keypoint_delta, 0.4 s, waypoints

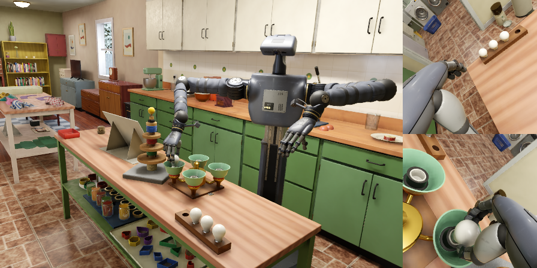R -120 516 1443, 0 100 0, -37 0 -93, 42, tips 15 18 124, 24 75 125, 6 75 125, -10 40 63, -21 40 57. L 365 346 1091, 0 100 0, 82 0 58, 96, tips 15 22 117, 21 -116 118, 4 -117 119, -12 -117 116, -28 -112 97. Base. Camera 663, 1 26 97, 100 -3 0

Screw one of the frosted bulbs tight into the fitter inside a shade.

R499500499518501468485501534t500510499i500494499m500494499r500500495l501500497 L500500500t501500500i500500500m500500500r500500500l500498498 B500500500
